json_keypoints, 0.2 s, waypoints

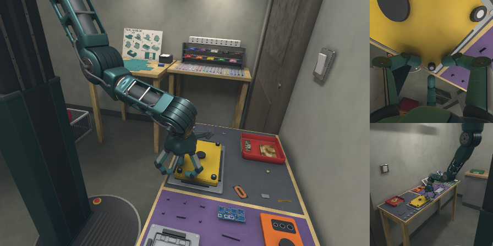R 474 -92 870, 0 0 -100, 8 -100 0, 45, tips 0 -31 137, 27 16 136, -27 15 136. Base. Camera 559 -566 1305, -14 87 -48, 98 20 6
{"arm": {"points": [473.4, -92.3, 989.8, 471.2, -59.5, 869.8, 476.2, -124.7, 869.8], "thumb": [0.0, -31.2, 136.7], "index": [27.0, 15.6, 136.4], "middle": [-26.6, 15.3, 136.3]}, "base": [0.0, 0.0, 0.000]}

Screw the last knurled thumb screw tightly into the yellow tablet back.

{"arm": {"points": [473.4, -92.3, 1001.7, 471.3, -59.4, 881.7, 476.2, -124.9, 881.7], "thumb": [0.0, -30.9, 137.2], "index": [27.7, 16.3, 136.2], "middle": [-26.7, 15.5, 136.3]}}
